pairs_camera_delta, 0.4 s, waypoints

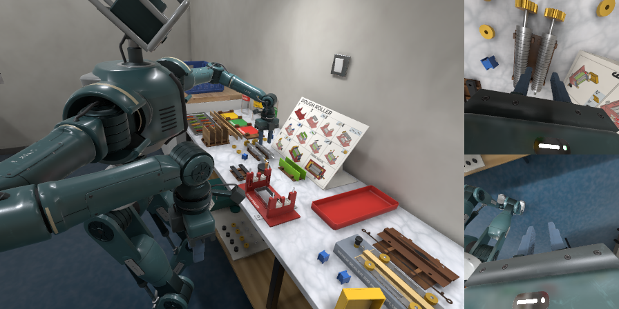R -76 197 518, -4 87 48, 41 45 -79, 27. L 165 -65 1248, -4 88 48, 91 -17 38, 38. Base. Camera 597, 4 -88 -48

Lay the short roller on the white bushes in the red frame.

R: position x=+0 y=+0 z=+0 | L: position x=-3 y=+37 z=+19 | base forward=+0 left=+0 turn_left=+0.0
